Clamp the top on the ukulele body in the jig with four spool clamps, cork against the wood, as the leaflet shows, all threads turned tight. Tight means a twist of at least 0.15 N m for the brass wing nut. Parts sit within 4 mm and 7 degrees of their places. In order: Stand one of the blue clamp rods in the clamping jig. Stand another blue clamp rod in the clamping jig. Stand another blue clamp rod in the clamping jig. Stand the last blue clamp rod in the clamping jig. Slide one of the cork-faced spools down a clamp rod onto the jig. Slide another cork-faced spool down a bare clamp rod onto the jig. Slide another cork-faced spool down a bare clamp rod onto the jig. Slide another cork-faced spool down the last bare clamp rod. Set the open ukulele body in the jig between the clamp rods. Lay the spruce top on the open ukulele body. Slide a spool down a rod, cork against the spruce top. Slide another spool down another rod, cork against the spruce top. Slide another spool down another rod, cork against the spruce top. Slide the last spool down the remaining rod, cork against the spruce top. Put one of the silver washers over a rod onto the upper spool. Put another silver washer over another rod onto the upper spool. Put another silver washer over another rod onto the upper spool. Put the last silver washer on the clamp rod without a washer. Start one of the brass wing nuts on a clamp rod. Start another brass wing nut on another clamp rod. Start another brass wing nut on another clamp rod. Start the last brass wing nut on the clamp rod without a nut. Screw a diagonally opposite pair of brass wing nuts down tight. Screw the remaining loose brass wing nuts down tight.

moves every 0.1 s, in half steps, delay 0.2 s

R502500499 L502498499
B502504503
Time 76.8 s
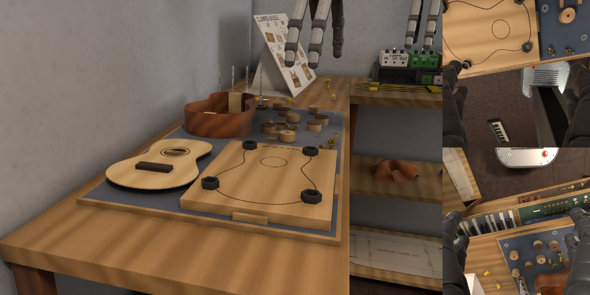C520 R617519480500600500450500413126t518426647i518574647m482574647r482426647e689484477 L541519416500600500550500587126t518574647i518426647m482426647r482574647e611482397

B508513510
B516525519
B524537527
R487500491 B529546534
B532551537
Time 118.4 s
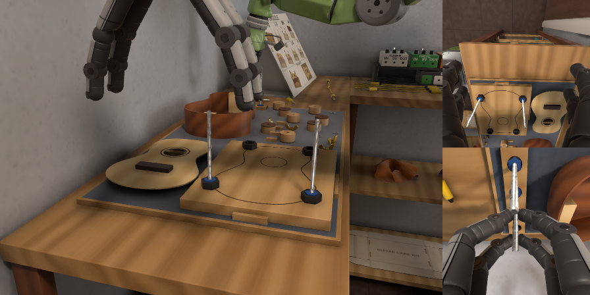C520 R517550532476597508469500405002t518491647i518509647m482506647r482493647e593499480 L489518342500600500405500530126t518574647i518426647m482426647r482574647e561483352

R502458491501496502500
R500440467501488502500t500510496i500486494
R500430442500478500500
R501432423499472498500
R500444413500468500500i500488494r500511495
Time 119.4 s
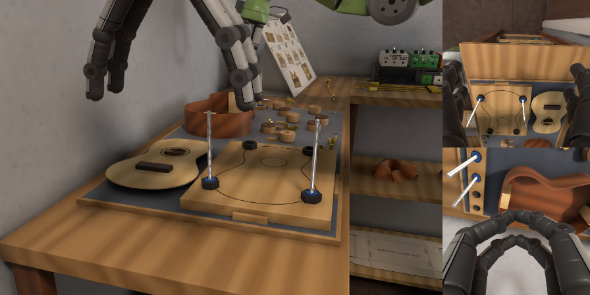C520 R516532506474597501499501400000t518494646i518505646m482505646r482494646e596498470 L489518342500600500405500530126t518574647i518426647m482426647r482574647e561483352

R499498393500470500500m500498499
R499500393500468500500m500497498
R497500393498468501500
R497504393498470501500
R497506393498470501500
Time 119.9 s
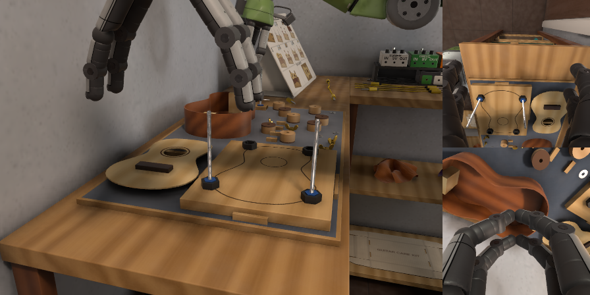C520 R515532477475597494526501404000t518492646i518505646m482506646r482493646e600500461 L489518342500600500405500530126t518574647i518426647m482426647r482574647e561483352

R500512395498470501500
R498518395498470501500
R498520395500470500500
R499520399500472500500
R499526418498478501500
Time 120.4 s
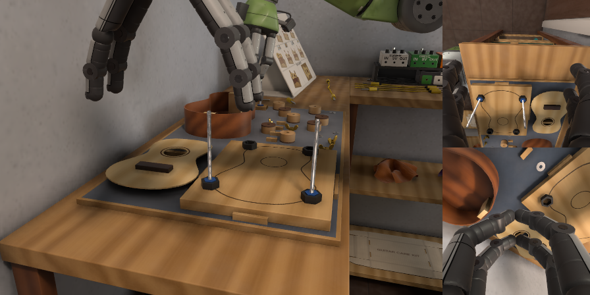C520 R513535448478597487552501414000t518492646i518505646m482506646r482493646e600501453 L489518342500600500405500530126t518574647i518426647m482426647r482574647e561483352

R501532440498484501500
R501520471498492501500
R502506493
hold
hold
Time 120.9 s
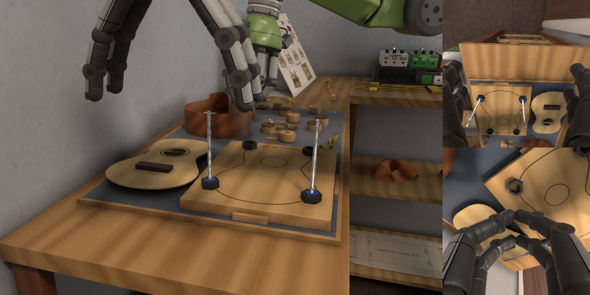C520 R513541429481597484566501425000t518492646i518505646m482506646r482493646e599502448 L489518342500600500405500530126t518574647i518426647m482426647r482574647e561483352

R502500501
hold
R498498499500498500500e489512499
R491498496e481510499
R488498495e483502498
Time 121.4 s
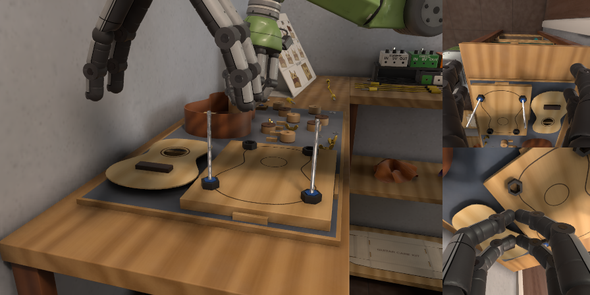C520 R513542429481597483566500425000t518492646i518505646m482506646r482493646e599502448 L489518342500600500405500530126t518574647i518426647m482426647r482574647e561483352

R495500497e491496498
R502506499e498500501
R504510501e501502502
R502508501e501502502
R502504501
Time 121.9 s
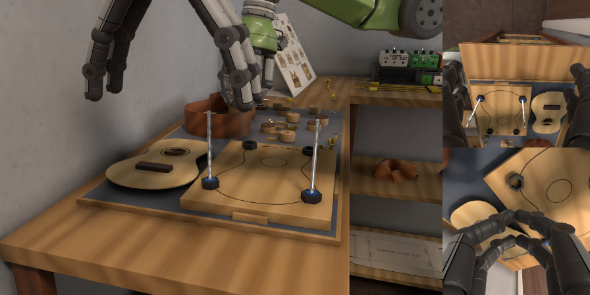C520 R511542428481597483567500425000t518492646i518505646m482506646r482493646e596503448 L489518342500600500405500530126t518574647i518426647m482426647r482574647e561483352

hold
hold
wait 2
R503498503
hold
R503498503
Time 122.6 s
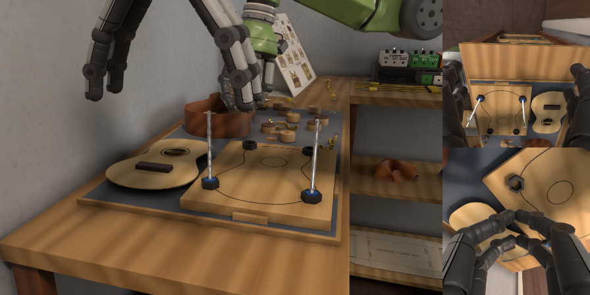C520 R511543428481597483566500425000t518492646i518505646m482506646r482493646e597504448 L489518342500600500405500530126t518574647i518426647m482426647r482574647e561483352

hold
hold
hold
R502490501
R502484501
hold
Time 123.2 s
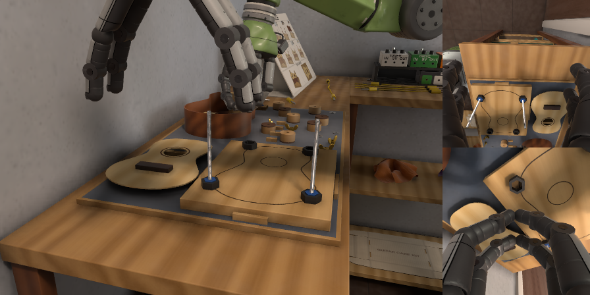C520 R511543428481597483566500425000t518492646i518505646m482506646r482493646e597504448 L489518342500600500405500530126t518574647i518426647m482426647r482574647e561483352

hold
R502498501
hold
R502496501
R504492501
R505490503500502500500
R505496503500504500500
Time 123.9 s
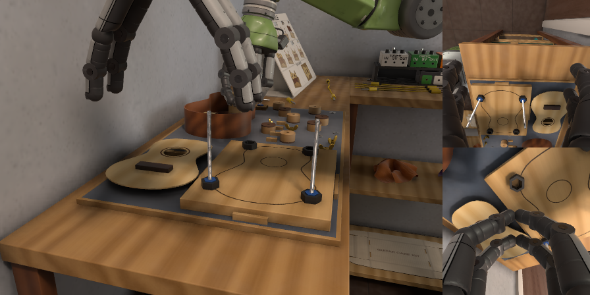C520 R511541428481597483566500425000t518492646i518505646m482506646r482493646e596503448 L489518342500600500405500530126t518574647i518426647m482426647r482574647e561483352

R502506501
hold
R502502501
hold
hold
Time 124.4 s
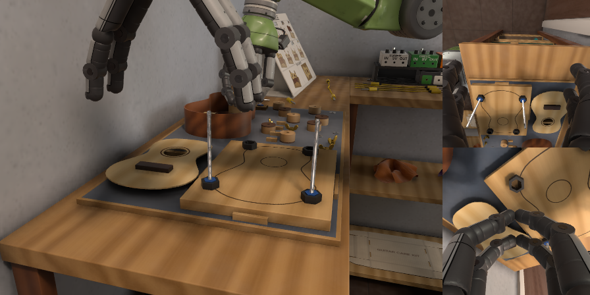C520 R511541429481597484565500424000t518492646i518505646m482506646r482493646e597503448 L489518342500600500405500530126t518574647i518426647m482426647r482574647e561483352

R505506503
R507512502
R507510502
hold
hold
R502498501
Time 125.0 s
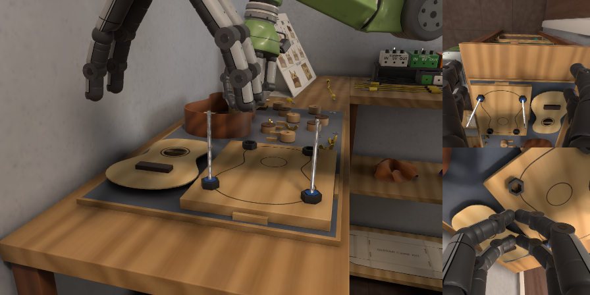C520 R512543429481597484565500424000t518492646i518505646m482506646r482493646e598504448 L489518342500600500405500530126t518574647i518426647m482426647r482574647e561483352

R502498506
R504496530500508500500t500499499i500501499m500501499r500500499
R505492559500516500500t500494500i500507500m500507500r500494500
R507490585500524500500t500491501i500511501m500511501r500490501
R508488601501528502500t500492501i500511501m500510501
R507488608501532502500i500507501
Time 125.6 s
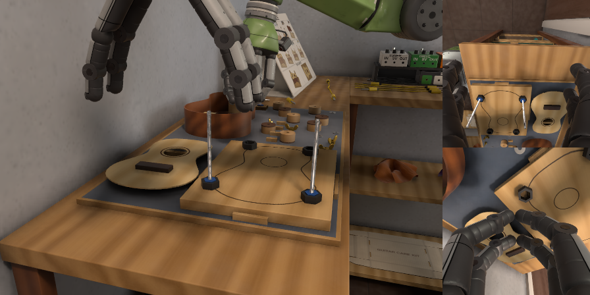C520 R512542437479597485559500419003t518489646i518508646m482509645r482490645e599504450 L489518342500600500405500530126t518574647i518426647m482426647r482574647e561483352

R507488606500532500500i500503500
R507486606500530500500
R507486606500530500500t500501500m500499500r500501500
R507488606500532500500m500499500r500501500
R506488604502532499500
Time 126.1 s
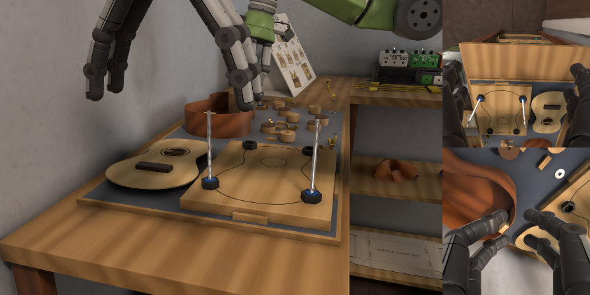C520 R514539465475596491535500406018t518483647i518517647m482517646r482483647e601504457 L489518342500600500405500530126t518574647i518426647m482426647r482574647e561483352

R507488606502530499500
R507488606502530499500
R506486604500530500500
R506486604500530500500
R506488604502530499500
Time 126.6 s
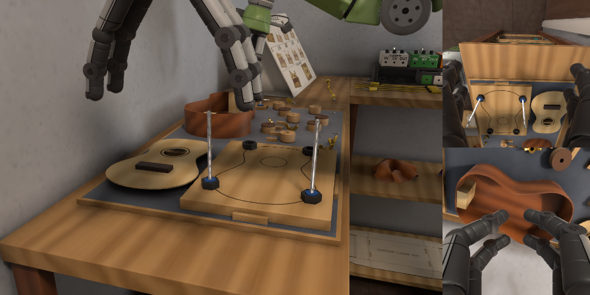C520 R515536493474597498507500400017t518484646i518517647m482516646r482484647e598503465 L489518342500600500405500530126t518574647i518426647m482426647r482574647e561483352

R507488606502532499500
R507486606502532499500
R506488602500530500500
R505500583501524502500
R505512561502516501500
